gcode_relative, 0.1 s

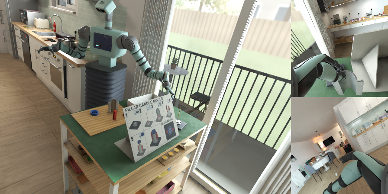R 370 -325 330, 72 66 -20, 68 -73 3, 81, tips 13 -10 103, 18 89 104, 3 90 105. L 241 701 174, 51 -7 -86, 0 -100 8, 0, tips 13 -34 105, 20 -46 106, 5 -46 106. Base. Camera 1422 911 723, -87 -28 -42, -37 92 16

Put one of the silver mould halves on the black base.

T2 G91 G1 X-15.9 Y17.4 Z-1.4 A-0.1 B-0.1 C2.1 S0.0
